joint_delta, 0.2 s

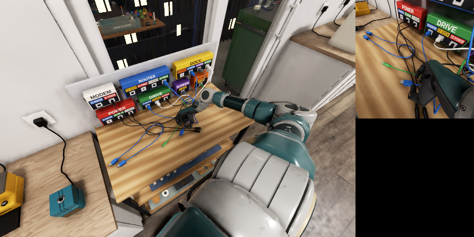R joints -16 67 -1 87 105 -53 -20, 393 -397 32, -25 44 -86, 97 19 -18, 10, tips 18 29 106, 18 64 108, 6 43 74, -10 40 66, -21 39 59. Torso joints 758. Base. Head -46 52. Camera 104 -60 672, 43 -44 -79, -72 -70 0

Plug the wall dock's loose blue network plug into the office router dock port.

R500499500500499501497501t500500500i500500500m500500500r500500499l500500500 B500500500
